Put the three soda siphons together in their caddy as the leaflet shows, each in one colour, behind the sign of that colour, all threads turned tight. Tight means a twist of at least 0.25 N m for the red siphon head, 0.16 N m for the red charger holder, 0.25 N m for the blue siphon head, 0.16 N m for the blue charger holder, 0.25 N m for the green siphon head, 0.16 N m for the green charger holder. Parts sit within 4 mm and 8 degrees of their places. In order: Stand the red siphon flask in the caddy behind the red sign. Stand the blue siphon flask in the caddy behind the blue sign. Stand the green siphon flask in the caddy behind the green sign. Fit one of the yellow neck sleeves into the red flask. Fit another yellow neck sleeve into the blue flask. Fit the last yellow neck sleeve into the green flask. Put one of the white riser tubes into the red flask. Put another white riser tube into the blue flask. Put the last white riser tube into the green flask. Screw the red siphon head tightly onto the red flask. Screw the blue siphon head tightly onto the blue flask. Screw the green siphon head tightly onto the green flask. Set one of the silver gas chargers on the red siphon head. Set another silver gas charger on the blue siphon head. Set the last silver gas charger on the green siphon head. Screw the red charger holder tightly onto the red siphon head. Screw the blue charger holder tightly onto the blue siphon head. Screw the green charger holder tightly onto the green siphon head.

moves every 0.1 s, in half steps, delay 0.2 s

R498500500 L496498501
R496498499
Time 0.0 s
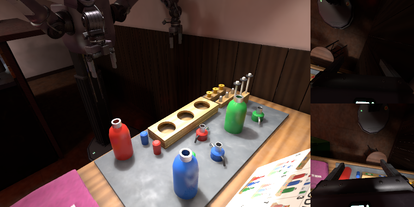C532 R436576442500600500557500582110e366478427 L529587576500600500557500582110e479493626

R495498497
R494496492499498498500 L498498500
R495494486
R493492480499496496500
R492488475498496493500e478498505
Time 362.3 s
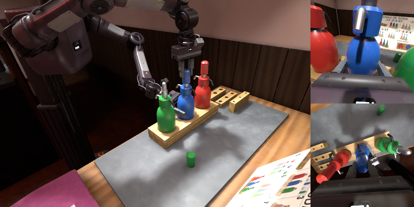C532 R526580425500600500407500463032e457499396 L530623422579521442440500420079e463563524

R496500501500604500500e502504509
R496500501500602500500e504508509
R496500501500598500500e504506509
R496500501500572500500
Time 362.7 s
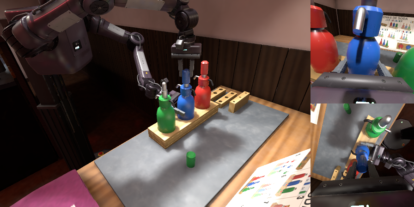C532 R526580425500600500409500541032e456499396 L530623422579521442440500420079e463563524

R498498501500542500500
R498500500500530500500
R496500499500530500500e502502509
R496500499500538500500
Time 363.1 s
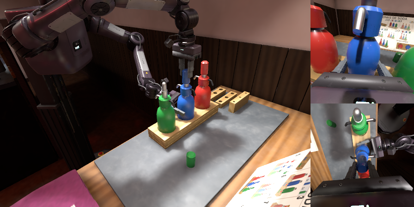C532 R526580425500600500437500577032e457499396 L530622422578521441440500420079e463563524

R498498500500546500500e502504509
R498498501500550500500
R498500501500550498500e504506507
R498500501500550498500e502500509
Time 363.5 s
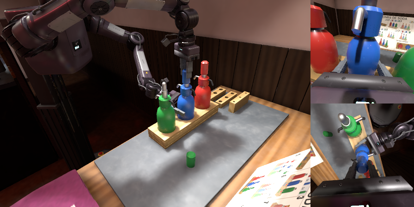C532 R526580425500600500461500592032e457499396 L530622422578521441440500420079e463563524

R496498499500548500500
R496498499500532500500
hold
hold
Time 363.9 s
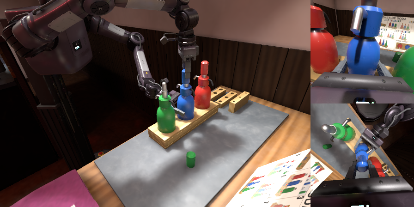C532 R527580425500600500494500600033e457499396 L530622422578520441439501421079e463563524

L498498501500500500500
hold
R494500501
hold
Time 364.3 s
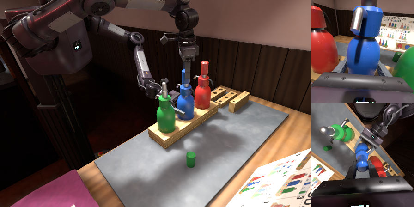C532 R527580425501600500497500600032e457499396 L530622422578520440439501421079e463563524

R494500501500500500524 L498498501500500500526
hold
hold
hold
